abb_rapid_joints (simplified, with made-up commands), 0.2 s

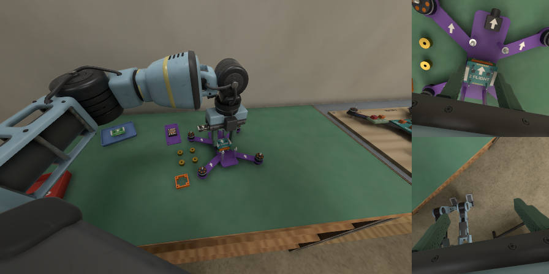R joints 27 122 29 122 128 -90 42, 366 -339 206, 0 0 -100, 0 -100 0, 110. L joints 128 22 -89 87 -85 93 -79, 549 79 52, 0 -1 -100, 58 -82 0, 50. Torso joints 326. Base. Head 19 44. Camera 218 27 381, 68 24 -69, 33 -95 0
T_ROB_R: MoveAbsJ [27.0,121.9,29.4,121.9,128.4,-90.3,41.9], v10, fine, tool0;
T_ROB_R: g_MoveTo 110.0;
T_ROB_L: MoveAbsJ [127.7,21.8,-88.7,87.3,-85.0,93.2,-79.0], v10, fine, tool0;
T_ROB_L: g_MoveTo 49.8;
Set_torso [326.3];
Set_base [0.0,0.0,0.0];
Set_head [19.0,43.6];

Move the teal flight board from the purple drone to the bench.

T_ROB_L: MoveAbsJ [128.9,21.6,-87.8,86.9,-84.0,94.5,-79.1], v80, fine, tool0;
T_ROB_L: g_MoveTo 47.9;
Set_base [-0.1,0.0,0.0];
